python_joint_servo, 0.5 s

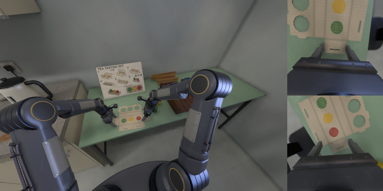R joints -3 29 -4 108 0 35 112, 471 -153 57, 14 31 -94, 91 -40 0, 88. L joints -10 46 -2 92 0 44 93, 503 72 15, -3 -31 -95, -100 10 0, 72. Torso joints 432. Camera 52 -24 671, 70 -21 -69, -29 -96 0
right.servo_j([-0.059, 0.507, -0.067, 1.881, 0.008, 0.613, 1.958])
right.gripper.move(0.088)
left.servo_j([-0.174, 0.805, -0.042, 1.600, -0.006, 0.772, 1.625])
left.gripper.move(0.072)
torso.move(0.432)

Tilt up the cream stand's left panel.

right.servo_j([-0.059, 0.506, -0.067, 1.882, 0.008, 0.613, 1.958])
left.servo_j([-0.413, 0.858, -0.205, 1.523, -0.190, 0.869, 1.820])
left.gripper.move(0.062)
